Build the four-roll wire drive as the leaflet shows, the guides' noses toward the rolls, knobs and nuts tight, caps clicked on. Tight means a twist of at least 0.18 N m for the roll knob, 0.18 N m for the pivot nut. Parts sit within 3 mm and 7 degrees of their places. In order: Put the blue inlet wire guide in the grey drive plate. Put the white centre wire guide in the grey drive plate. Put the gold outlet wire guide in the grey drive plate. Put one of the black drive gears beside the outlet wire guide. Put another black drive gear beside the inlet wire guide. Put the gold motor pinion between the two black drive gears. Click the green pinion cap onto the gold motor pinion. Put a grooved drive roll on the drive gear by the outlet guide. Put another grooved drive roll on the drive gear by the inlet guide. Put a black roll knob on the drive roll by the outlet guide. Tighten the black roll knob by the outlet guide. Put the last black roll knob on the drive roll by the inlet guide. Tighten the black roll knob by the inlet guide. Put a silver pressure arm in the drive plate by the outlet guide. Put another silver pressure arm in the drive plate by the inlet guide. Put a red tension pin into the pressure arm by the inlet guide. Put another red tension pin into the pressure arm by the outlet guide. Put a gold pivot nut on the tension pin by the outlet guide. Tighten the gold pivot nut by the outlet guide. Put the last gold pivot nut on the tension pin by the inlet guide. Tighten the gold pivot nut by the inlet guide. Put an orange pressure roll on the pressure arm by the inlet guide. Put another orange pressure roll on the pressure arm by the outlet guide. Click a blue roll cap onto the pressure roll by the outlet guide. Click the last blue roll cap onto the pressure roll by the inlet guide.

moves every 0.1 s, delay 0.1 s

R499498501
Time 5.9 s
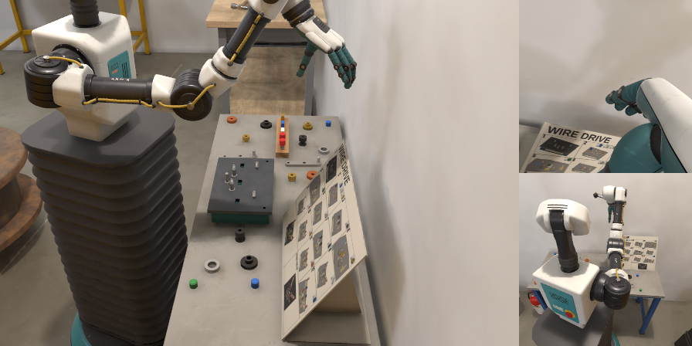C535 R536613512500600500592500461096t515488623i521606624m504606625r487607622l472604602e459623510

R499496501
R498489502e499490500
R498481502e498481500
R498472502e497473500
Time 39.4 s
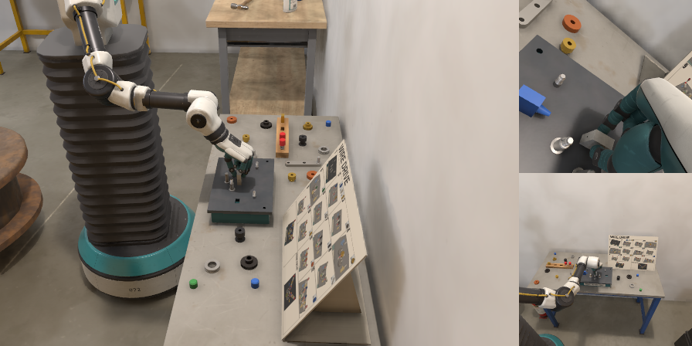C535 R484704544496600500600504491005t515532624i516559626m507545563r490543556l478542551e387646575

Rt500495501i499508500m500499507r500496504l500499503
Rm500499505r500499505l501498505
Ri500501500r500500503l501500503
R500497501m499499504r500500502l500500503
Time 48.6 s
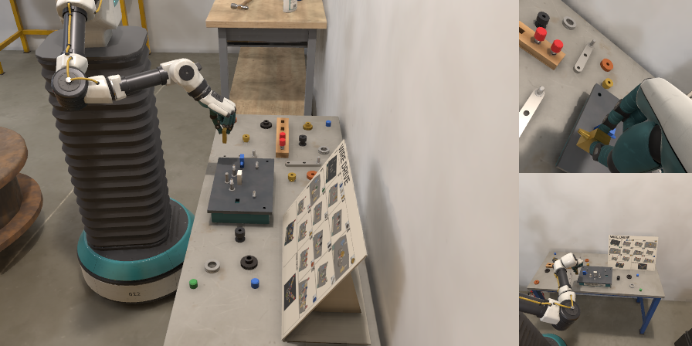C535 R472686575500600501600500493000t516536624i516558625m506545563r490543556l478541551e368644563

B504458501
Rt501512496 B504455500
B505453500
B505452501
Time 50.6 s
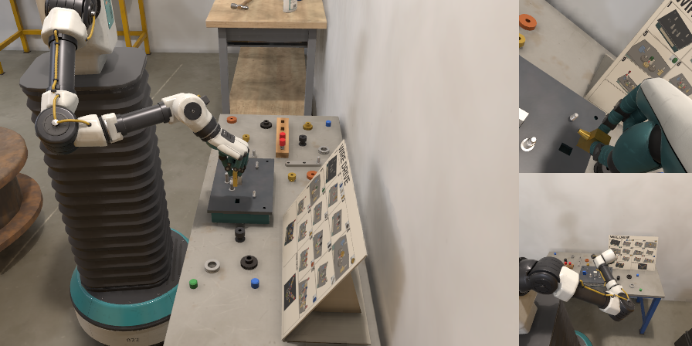C535 R482686520500600501600500494000t516536624i516558625m506545563r490543556l478541551e378644506

hold
R501507504
R502517505499499500500
R501522505
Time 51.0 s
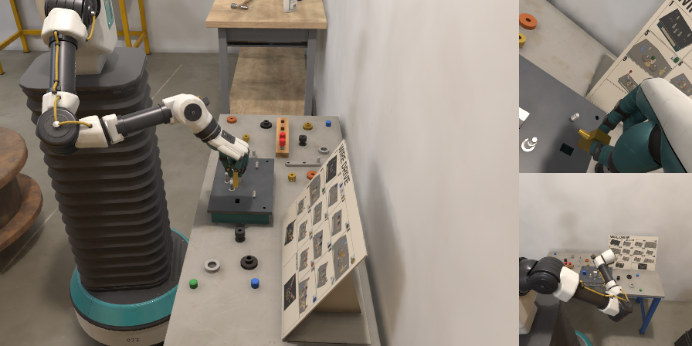C535 R482687520500600501600500494000t516536624i516558625m506545563r490543556l478541551e378646507

R501519504
R500511503
R500504501
hold
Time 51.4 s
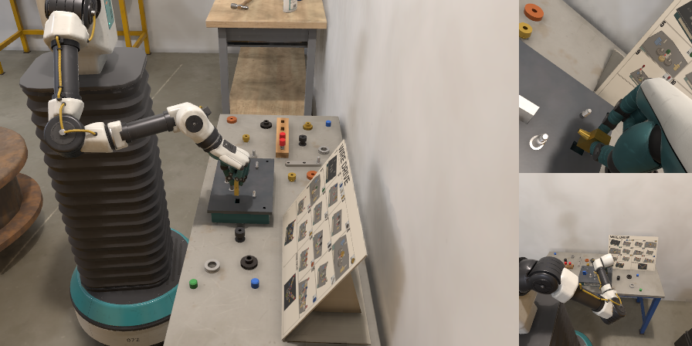C535 R482695522500600500600500495000t516536624i516558625m506545563r490543556l478541551e378653515

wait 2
R500499501
R500502501500499500500
R500504501
R500505501500498500500
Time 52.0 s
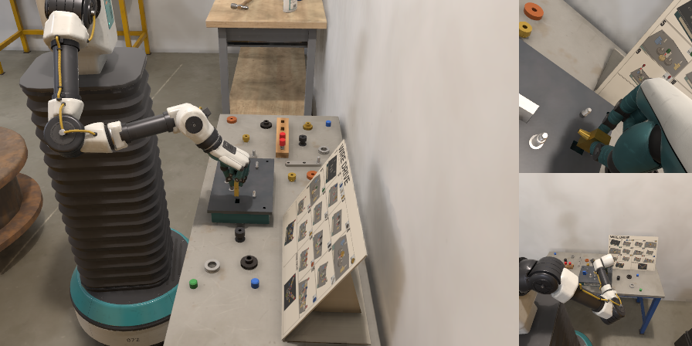C535 R482695521500600500600500495000t516536624i516558625m506545563r490543556l478541551e378653515

R500504501t500511496
R500504501500499500500
R500504501500499500500
R501505501
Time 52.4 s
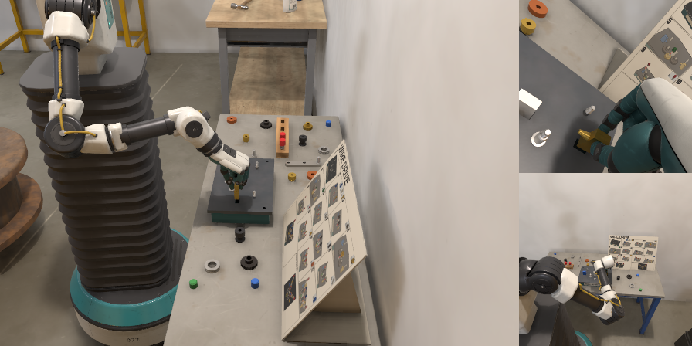C535 R482698521500600500600500497000t515536624i516558625m506545563r490543556l478541551e377654516

R500505501500499500500
R500505501
R500504501
R500504501
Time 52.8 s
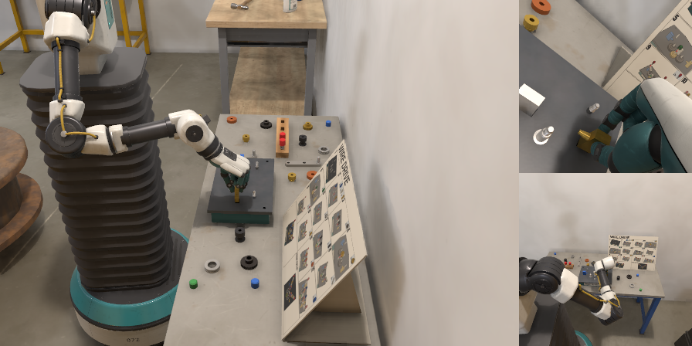C535 R482701521500600500600500498000t515536624i516558625m506545563r490543556l478541551e377655517

R499505501
R500498501
hold
hold
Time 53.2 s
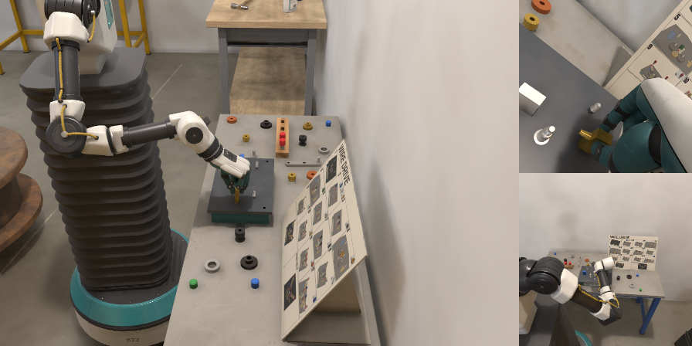C535 R482701521500600500600500498000t515537624i516558625m506545563r490543556l478541551e378656518

hold
hold
hold
R499498501
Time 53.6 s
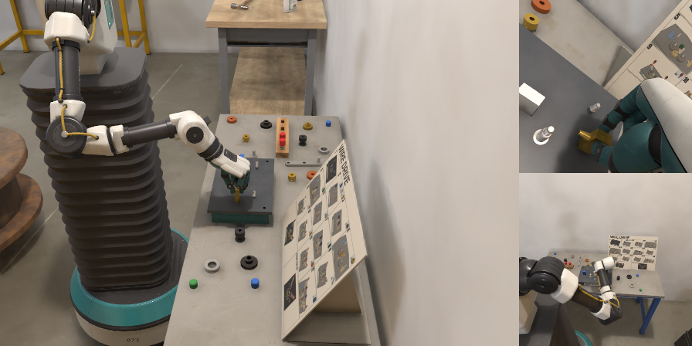C535 R482701521500600500600500498000t514536624i516558625m506545563r490543556l478541551e378656518

R499497501501503498500t503511497
R499496501502506496500
R499499501501506496500
R499502501
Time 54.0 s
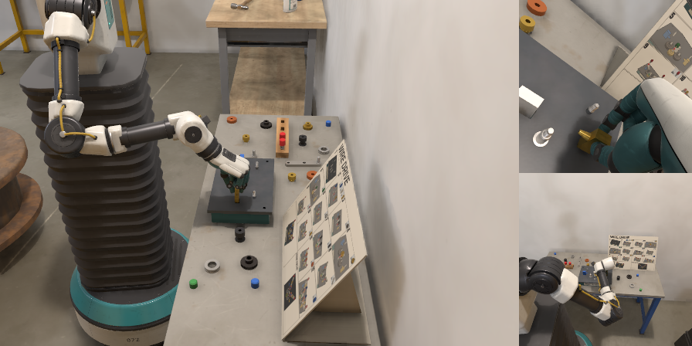C535 R482701521503600502600498494000t515536624i516558625m506545563r490543556l478541551e376655517

R499504501
R500505501501501500500
R500507501
R500497501500500500500
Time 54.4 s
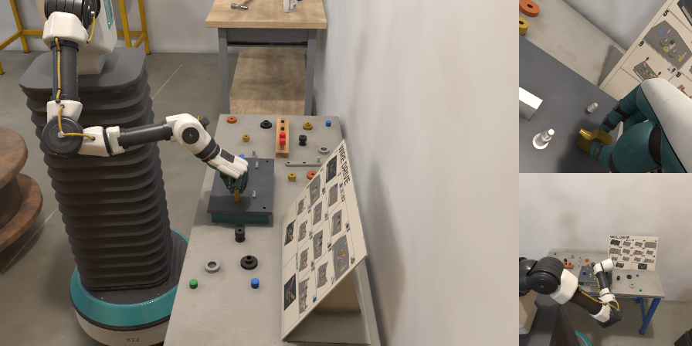C535 R482701521505600502599495491000t515536624i516558625m506545563r490543556l478541551e375656519

hold
hold
hold
hold
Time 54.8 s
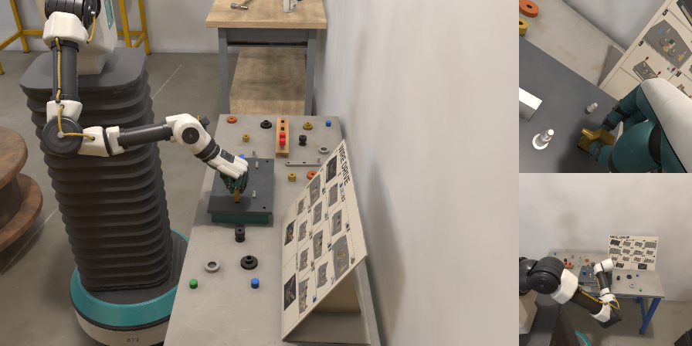C535 R482701521505600502599495491000t516536624i516558625m506545563r490543556l478541551e375656518

hold
R500497502498499500500
R499496504495497501500
R499497505494496501500
R499500504495497500500
R499503502
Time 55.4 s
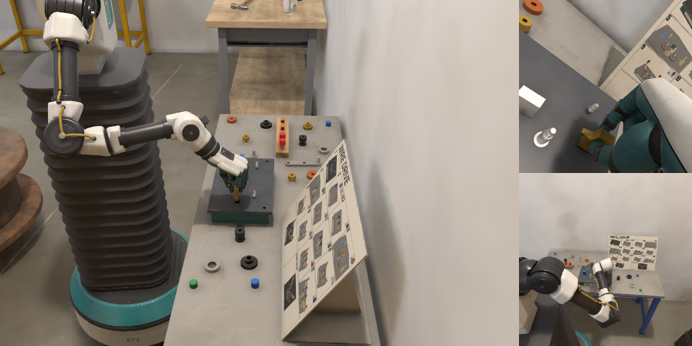C535 R482701522504600497600495495000t516536624i516558625m506545563r490543556l478541551e375657520

R500505501
R500505501
R500505501
R500498501
